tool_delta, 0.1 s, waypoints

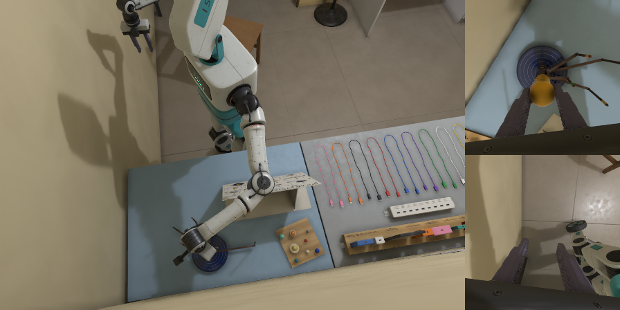R -517 1094 1108, 0 100 0, 100 0 5, 52. L -177 1192 115, -1 100 0, -80 -1 60, 42. Base. Camera 1395, -5 91 41, 100 5 0

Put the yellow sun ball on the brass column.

R500500500500500500500 L500501502500499500513 B499500500
